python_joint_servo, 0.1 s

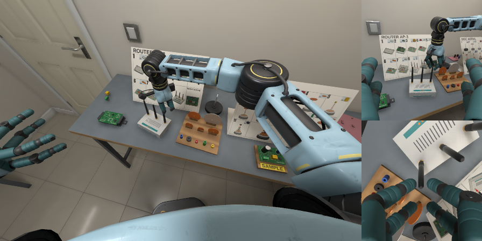R joints 89 5 -96 65 -91 87 -134, 527 -1 998, 2 -8 -100, 97 25 0, 13, tips 18 -14 131, 19 15 131, -19 14 131, -19 -14 131. L joints -28 16 59 140 -64 77 -134, 339 303 1180, 71 -70 -7, -70 -71 7, 112, tips 19 66 131, 19 -66 131, -19 -66 131, -19 66 131. Torso joints 766. Base. Camera 125 -9 1456, 57 -8 -81, -14 -99 0
right.servo_j([1.560, 0.091, -1.676, 1.141, -1.595, 1.526, -2.337])
right.gripper.move(0.013)
right.move_thumb(0.018, -0.014, 0.131)
right.move_index(0.019, 0.015, 0.131)
right.move_middle(-0.019, 0.014, 0.131)
right.move_ring(-0.019, -0.014, 0.131)
left.servo_j([-0.482, 0.279, 1.038, 2.441, -1.114, 1.346, -2.342])
left.gripper.move(0.112)
left.move_thumb(0.019, 0.066, 0.131)
left.move_index(0.019, -0.066, 0.131)
left.move_middle(-0.019, -0.066, 0.131)
left.move_ring(-0.019, 0.066, 0.131)
torso.move(0.766)
base.move(0.000, 0.000, 0.000)

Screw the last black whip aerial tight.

right.servo_j([1.562, 0.093, -1.679, 1.142, -1.609, 1.501, -2.711])
right.gripper.move(0.011)
right.move_thumb(0.018, -0.012, 0.131)
right.move_index(0.019, 0.012, 0.131)
right.move_middle(-0.019, 0.012, 0.131)
right.move_ring(-0.019, -0.012, 0.131)
